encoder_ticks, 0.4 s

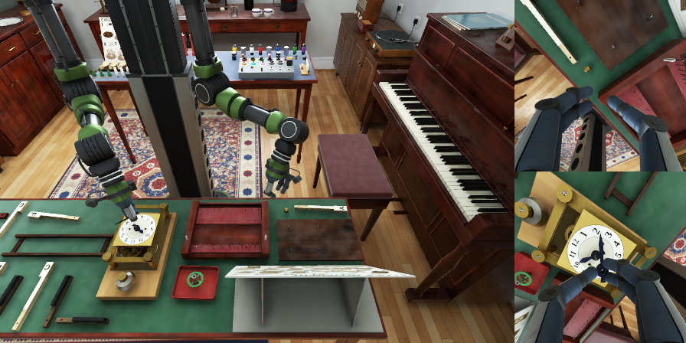R joints -29 2 94 5 -59 171, 477 9 964, -3 -3 -100, -80 -60 4, 8, tips 0 -12 145, 12 12 147, -12 13 146. L joints 51 -1 93 38 -94 87, 364 467 935, -3 2 -100, 72 -70 -4, 20, tips 0 19 145, 12 -18 147, -12 -18 147. Torso joints 817. Base. Camera 980 401 1655, -71 0 -71, 1 100 -1
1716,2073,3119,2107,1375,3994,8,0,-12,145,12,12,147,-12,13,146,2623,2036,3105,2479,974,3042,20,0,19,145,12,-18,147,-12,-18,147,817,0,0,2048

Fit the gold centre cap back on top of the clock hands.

1716,2073,3120,2107,1375,3994,0,0,-6,143,12,5,144,-12,5,143,2675,2112,2854,2469,1081,2890,20,0,19,146,12,-18,147,-12,-18,147,817,0,0,2048
